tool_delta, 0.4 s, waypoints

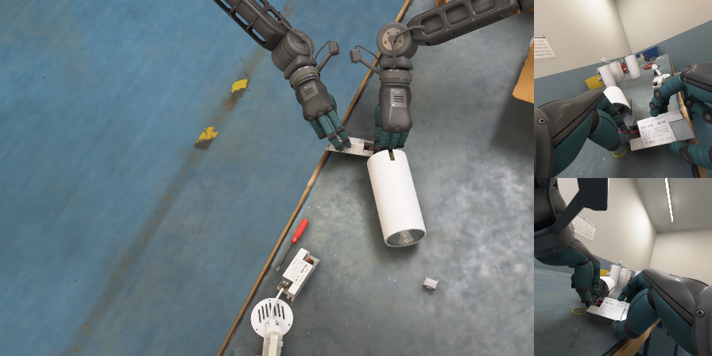R 57 1317 826, 45 67 -59, -3 -65 -76, 34, tips 16 22 124, 23 71 125, 6 71 125, -10 43 56. L 131 1325 801, -21 90 -37, -14 35 93, 0, tips 15 -40 123, 17 -56 125, 7 -44 68, -10 -41 60. Base. Camera 1352, -7 87 49, 100 8 0

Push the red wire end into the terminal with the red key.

R500500500500500500485t503529491i498484496m500487496r500499500 L502500494510502533503t499506501i499496501m499500506r500500506 B500500500
